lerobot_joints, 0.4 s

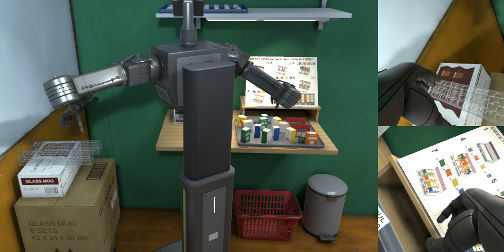R joints -52 36 54 87 110 -31 -72, 232 -666 127, 35 -24 -91, 92 -11 38, 16, tips 13 19 104, 13 59 105, 5 36 63, -9 34 55, -18 32 50. L joints 94 109 -121 134 32 -54 72, 341 429 182, 0 0 -100, -90 -43 0, 81, tips 13 10 103, 18 -89 104, 3 -90 105, -11 -90 102, -24 -88 86. Torso joints 840. Base. Camera -1145 663 802, 80 -45 -40, -49 -87 0
{"right_j1.pos": -52.2, "right_j2.pos": 35.8, "right_j3.pos": 54.2, "right_j4.pos": 87.3, "right_j5.pos": 110.0, "right_j6.pos": -31.0, "right_j7.pos": -71.8, "right_grip.pos": 20, "right_thumb_x.pos": 12.7, "right_thumb_y.pos": 19.3, "right_thumb_z.pos": 104.5, "right_index_x.pos": 12.6, "right_index_y.pos": 58.8, "right_index_z.pos": 105.3, "right_middle_x.pos": 5.1, "right_middle_y.pos": 36.5, "right_middle_z.pos": 62.8, "right_ring_x.pos": -8.7, "right_ring_y.pos": 33.8, "right_ring_z.pos": 55.4, "right_little_x.pos": -18.2, "right_little_y.pos": 32.4, "right_little_z.pos": 49.7, "left_j1.pos": 94.3, "left_j2.pos": 108.8, "left_j3.pos": -121.4, "left_j4.pos": 134.2, "left_j5.pos": 32.3, "left_j6.pos": -54.4, "left_j7.pos": 71.8, "left_grip.pos": 100, "left_thumb_x.pos": 12.6, "left_thumb_y.pos": 10.3, "left_thumb_z.pos": 103.3, "left_index_x.pos": 17.7, "left_index_y.pos": -89.0, "left_index_z.pos": 104.3, "left_middle_x.pos": 3.3, "left_middle_y.pos": -89.5, "left_middle_z.pos": 105.2, "left_ring_x.pos": -10.5, "left_ring_y.pos": -90.1, "left_ring_z.pos": 102.1, "left_little_x.pos": -23.6, "left_little_y.pos": -87.9, "left_little_z.pos": 85.7, "t1.pos": 839.9, "forward.pos": 0.0, "left.pos": 0.0, "turn_left.pos": 0.0}

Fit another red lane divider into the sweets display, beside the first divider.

{"right_j1.pos": -46.0, "right_j2.pos": 40.8, "right_j3.pos": 57.4, "right_j4.pos": 62.8, "right_j5.pos": 113.4, "right_j6.pos": -31.9, "right_j7.pos": -69.9, "right_grip.pos": 20, "right_thumb_x.pos": 12.6, "right_thumb_y.pos": 18.5, "right_thumb_z.pos": 104.5, "right_index_x.pos": 12.9, "right_index_y.pos": 58.1, "right_index_z.pos": 105.0, "right_middle_x.pos": 5.8, "right_middle_y.pos": 36.6, "right_middle_z.pos": 62.5, "right_ring_x.pos": -8.8, "right_ring_y.pos": 33.9, "right_ring_z.pos": 55.3, "right_little_x.pos": -18.0, "right_little_y.pos": 32.4, "right_little_z.pos": 49.6, "left_j1.pos": 94.3, "left_j2.pos": 108.6, "left_j3.pos": -121.7, "left_j4.pos": 134.0, "left_j5.pos": 32.0, "left_j6.pos": -54.2, "left_j7.pos": 72.1, "left_grip.pos": 100, "left_thumb_x.pos": 12.6, "left_thumb_y.pos": 10.3, "left_thumb_z.pos": 103.3, "left_index_x.pos": 17.7, "left_index_y.pos": -89.0, "left_index_z.pos": 104.3, "left_middle_x.pos": 3.3, "left_middle_y.pos": -89.5, "left_middle_z.pos": 105.2, "left_ring_x.pos": -10.5, "left_ring_y.pos": -90.1, "left_ring_z.pos": 102.1, "left_little_x.pos": -23.6, "left_little_y.pos": -87.9, "left_little_z.pos": 85.7, "t1.pos": 841.3, "forward.pos": 0.0, "left.pos": 0.0, "turn_left.pos": 0.0}
